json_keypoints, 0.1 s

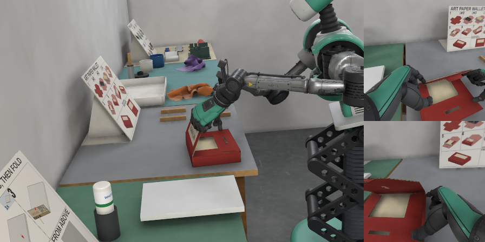R 529 178 44, -13 65 -75, 99 6 -11, 69, tips 16 -10 122, 15 104 124, 6 44 75, -10 40 66, -21 39 59. L 487 367 129, 5 -58 -81, -95 -29 14, 25, tips 15 -19 125, 15 -74 126, 6 -44 74, -10 -40 66, -21 -39 60. Base. Camera 236 1759 618, 22 -92 -31, -98 -20 -8
{"right": {"points": [544.1, 100.2, 133.3, 484.9, 175.6, 48.5, 572.9, 181.2, 38.5], "thumb": [16.3, -10.0, 122.2], "index": [15.0, 103.6, 124.4], "middle": [5.9, 43.8, 74.8], "ring": [-10.1, 39.8, 66.2], "little": [-21.1, 38.8, 59.4]}, "left": {"points": [480.4, 437.2, 226.7, 465.6, 361.0, 132.5, 508.2, 373.9, 126.1], "thumb": [14.8, -18.9, 124.6], "index": [14.9, -74.0, 125.7], "middle": [6.3, -43.7, 74.1], "ring": [-9.6, -39.8, 65.7], "little": [-21.1, -38.7, 59.6]}, "base": [0.0, 0.0, 0.000]}

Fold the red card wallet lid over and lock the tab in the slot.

{"right": {"points": [543.4, 101.1, 130.2, 486.8, 176.5, 44.3, 572.4, 181.6, 35.6], "thumb": [12.2, -7.0, 122.5], "index": [15.0, 105.2, 124.3], "middle": [5.9, 43.8, 74.7], "ring": [-10.1, 39.9, 65.9], "little": [-21.6, 38.5, 59.9]}, "left": {"points": [444.3, 427.1, 194.0, 432.4, 351.6, 98.8, 474.8, 364.3, 93.9], "thumb": [15.0, -18.3, 124.6], "index": [15.0, -72.7, 124.6], "middle": [6.3, -43.7, 74.3], "ring": [-9.7, -39.9, 65.9], "little": [-20.8, -38.7, 59.7]}, "base": [0.1, -0.1, 0.000]}
